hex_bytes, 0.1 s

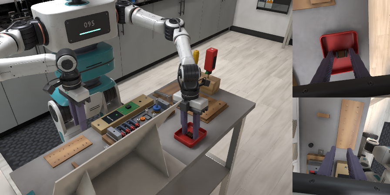R -256 588 713, 0 100 0, -71 0 71, 30. L 161 674 750, 6 99 -10, 70 -12 -70, 42. Base. Camera 696, -1 55 83, 100 2 0

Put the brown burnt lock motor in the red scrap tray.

800800800800800800C43800800800800800800A84800800800
